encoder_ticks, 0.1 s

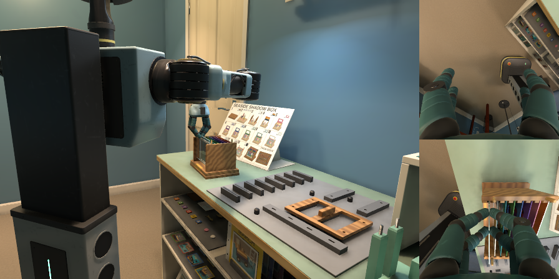R joints 87 23 -87 80 87 -92 104, 522 -80 974, -1 -1 -100, 68 -74 0, 0, tips 19 -6 131, 19 7 131, -19 7 130, -19 -6 130. L joints -2 103 21 106 109 -104 111, 385 422 1132, 0 0 -100, 0 -100 0, 112, tips 19 66 131, 19 -66 131, -19 -66 131, -19 66 131. Torso joints 712. Base. Camera -537 -507 1203, 92 33 -21, 34 -94 2
3042,2312,1058,2963,3041,997,3237,0,19,-6,131,19,7,131,-19,7,130,-19,-6,130,2025,3223,2289,3253,3283,865,3310,112,19,66,131,19,-66,131,-19,-66,131,-19,66,131,712,0,0,2048

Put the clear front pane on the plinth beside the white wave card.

3037,2313,1056,2965,3036,1003,3237,0,19,4,126,19,-9,123,-19,-7,124,-19,8,123,2025,3223,2288,3253,3283,865,3310,112,19,66,131,19,-66,131,-19,-66,131,-19,66,131,712,0,0,2048
